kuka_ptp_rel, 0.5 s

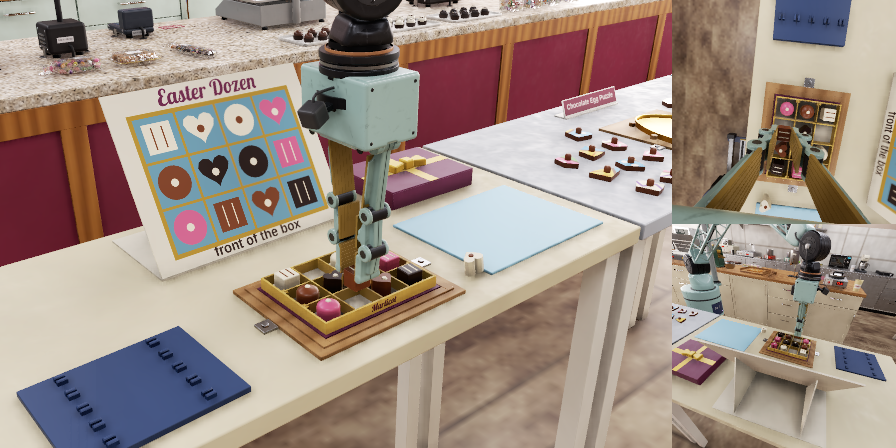R joints 22 53 64 0 64 -21, 946 -362 82, 0 0 -100, -1 -100 0, 25. Torso joints 41. Base. Camera 1464 247 503, -56 -71 -42, -78 62 0

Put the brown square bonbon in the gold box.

PTP_REL {A1 -0.02, A2 0.61, A3 0.76, A4 0.00, A5 -1.36, A6 0.01}
GRIP(24.1)
